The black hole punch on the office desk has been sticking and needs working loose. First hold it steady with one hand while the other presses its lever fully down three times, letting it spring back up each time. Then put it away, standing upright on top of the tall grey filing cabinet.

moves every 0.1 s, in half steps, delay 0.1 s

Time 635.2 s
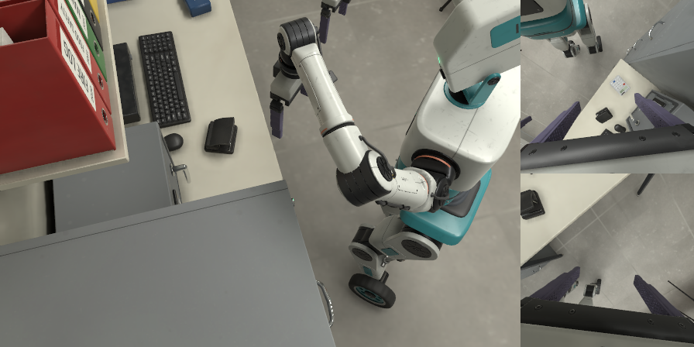C564 R552796531500600500552500586128e625738543 L513743414500600500448500414128e542696348

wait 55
R500502500 L500502500
R500510500e500510500 L500510500e500510500
R500522500e500522500 L500522500e500522500
R500532500e500532500 L500532500e500532500
R500538500e500538500 L500538500e500538500
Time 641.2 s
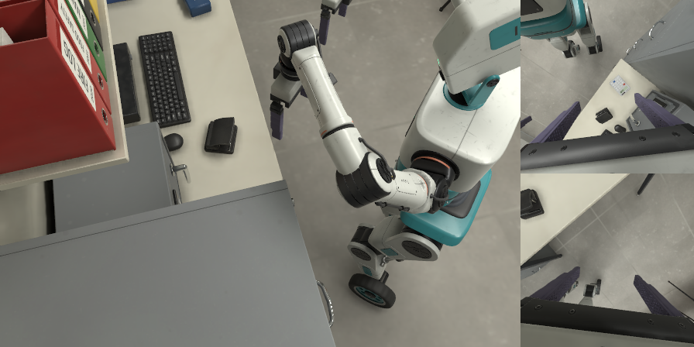C564 R552798531500600500552500586128e625741543 L513746414500600500448500414128e542699348

R500546500e500544500 L500546500e498544499
R500552500e502546501 L500552500e497546496
R500550500e502546501 L500550500e499544497
R500544500e500544500 L500544500e500542500
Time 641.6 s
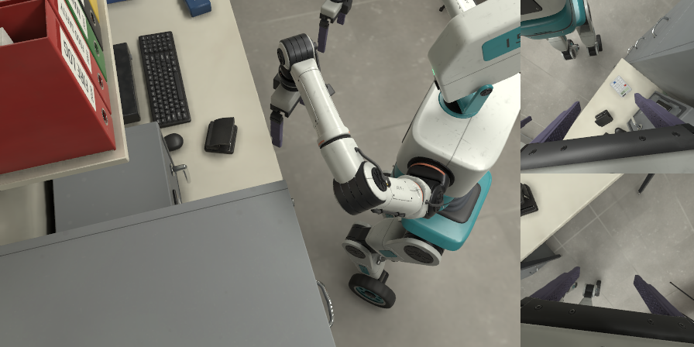C564 R552808531500600500552500586128e625750543 L513756414500600500448500414128e542708347

R500540500e500542500 L500540500e500542500
R500540500e500540500 L500540500e500542500
R500538500e500540500 L500540500e500542500
R500540500e500542500 L500540500e500542500
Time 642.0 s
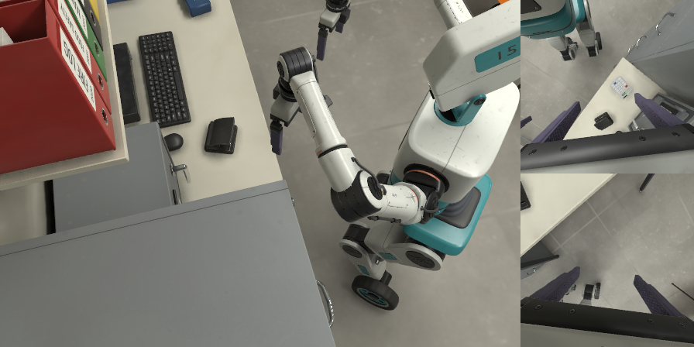C564 R552818531500600500552500586128e625759543 L513765414500600500448500414128e542717347

R500542500e500542500 L500542500e500542500
R500542500e500542500 L500540500e500540500
R500538500e500538500 L500538500e502538501
R500538500e500540500 L500540500e500540500
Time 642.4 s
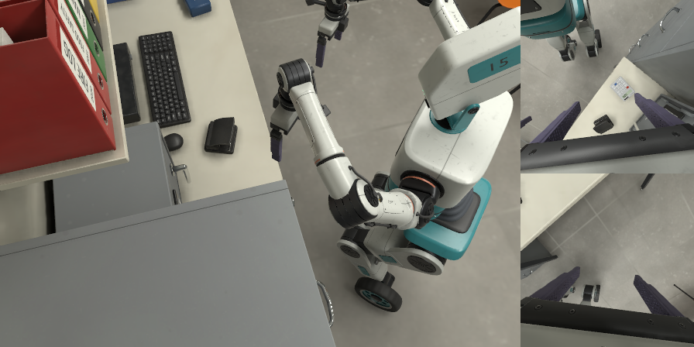C564 R552827531500600500552500586128e625768543 L513774414500600500448500414128e542726347

R500542500e500540500 L500542500e500542500
R500542500e500542500 L500542500e500542500
R500540500e500542500 L500540500e500540500
R500538500e500540500 L500538500e500538500
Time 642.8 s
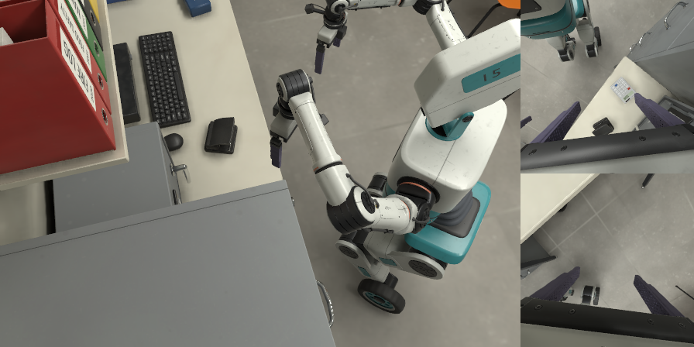C564 R552835531500600500552500586128e625777543 L513783414500600500448500414128e542735347

R500540500e500538500 L500538500e500538500
R500538500e500538500 L500538500e500540500
R500540500e500540500 L500540500e500540500
R500540500e500540500 L500540500e500540500
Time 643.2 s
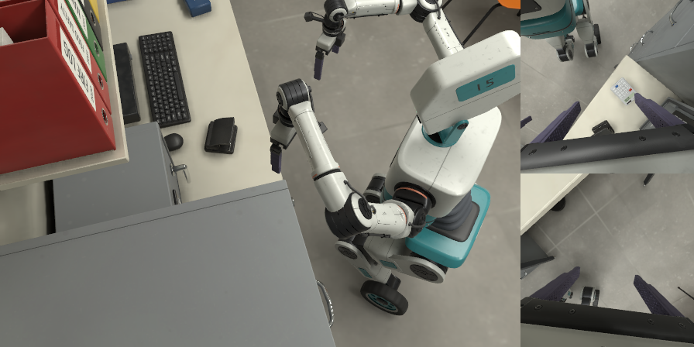C564 R552844531500600500552500586128e625786543 L513792414500600500448500414128e542743347

R500534500e500538500 L500534500e501538503
R500524500e499532497 L500526500e505536504
R500514500e499520497 L500514500e503522504
R500506500
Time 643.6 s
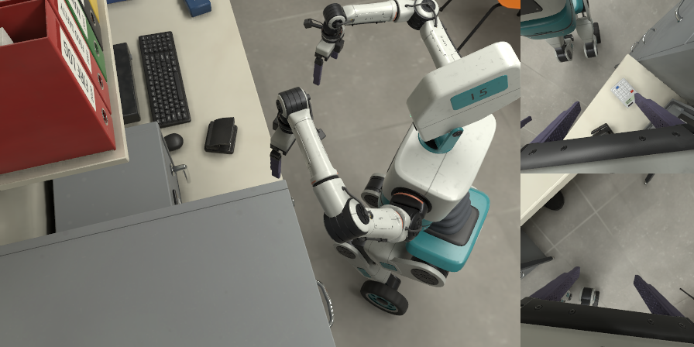C564 R552851531500600500552500586128e625794543 L513799414500600500448500414128e542752348

hold
hold
hold
L500502500
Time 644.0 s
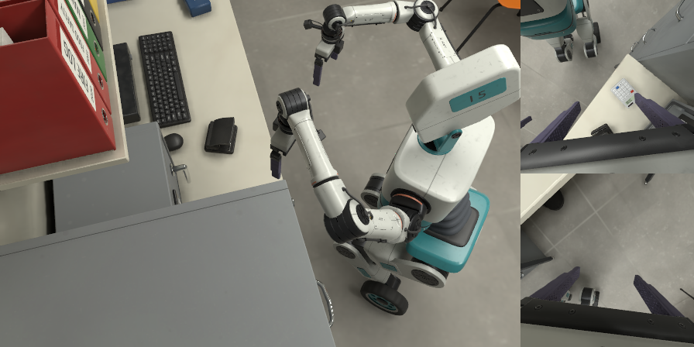C564 R552852531500600500552500586128e625795543 L513799414500600500448500414128e542753348

hold
hold
hold
hold
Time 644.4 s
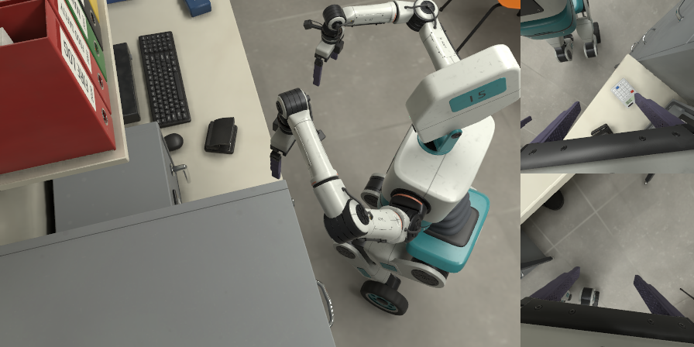C564 R552852531500600500552500586128e625795543 L513800414500600500448500414128e542753348

R486492493497500505460 L488518516503496508500e487512498
R467484485492500512460 L475536535507492519500e473524501
R453476478490500517460 L465548550509490524500e471522504
R446470474488498521460 L459554558510488529500e473518510
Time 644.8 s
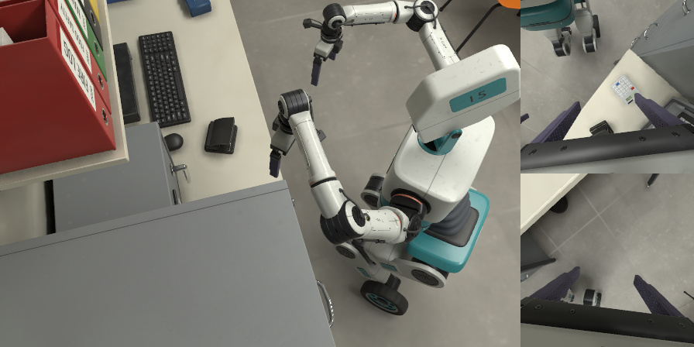C564 R548850530496600497552504586127e624795542 L510803417493600502451498413128e540755348

R440464472486498524460 L457558562511488532500e477518516
R438466473486500524460 L457558564513488533500
R439464471486500524460 L457558564513488533500
R439462471486498524460 L456556561511488532500
